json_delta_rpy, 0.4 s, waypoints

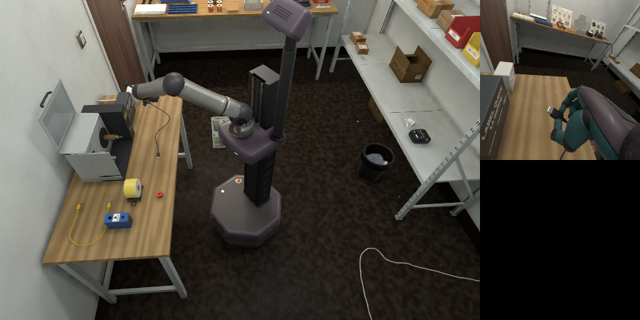R 302 -568 982, 14 -30 -94, -91 -42 1, 6, tips 18 31 107, 18 59 108, 7 45 63, -10 43 56, -22 42 51. Base. Camera 745 831 2115, -40 -49 -77, -77 63 0

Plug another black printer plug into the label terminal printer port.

{"arm": {"position": {"x": -19.2, "y": -34.6, "z": -95.9}, "rotation": {"roll": 12.4, "pitch": 6.5, "yaw": 15.8}, "grip": 0.00, "thumb": {"thumb_x": -0.3, "thumb_y": 2.5, "thumb_z": -2.2}, "index": {"index_x": 0.7, "index_y": -5.6, "index_z": -2.8}, "middle": {"middle_x": 0.0, "middle_y": 0.1, "middle_z": 0.0}, "ring": {"ring_x": -0.1, "ring_y": 0.0, "ring_z": 0.2}, "little": {"little_x": 0.4, "little_y": -0.4, "little_z": 0.5}}}
